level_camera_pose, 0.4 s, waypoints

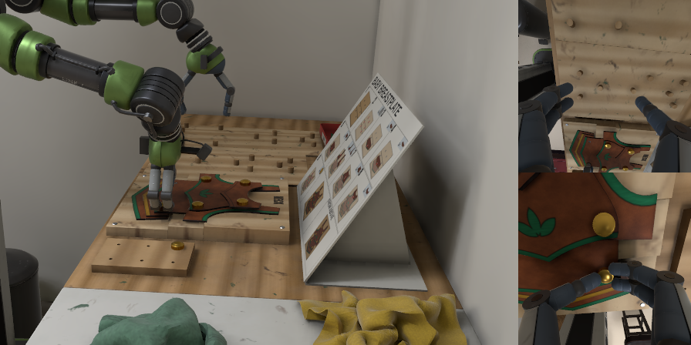R -157 450 1059, -1 100 -1, -3 -1 -100, 10, tips 0 -13 128, 12 13 131, -12 16 131. L -115 350 1423, -1 100 -1, 100 1 -3, 89, tips 0 53 145, 12 -52 147, -12 -53 147. Base. Camera 453, 1 33 94, 100 -4 0
R461613515499600499497499400010t500500500i500500500m500500500 L471587606499600499600501497089t500500500i500500500m500500500 B500500500

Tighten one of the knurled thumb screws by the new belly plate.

R461613515500600500416500445000t500503500i500495497m500495498 Li500499500
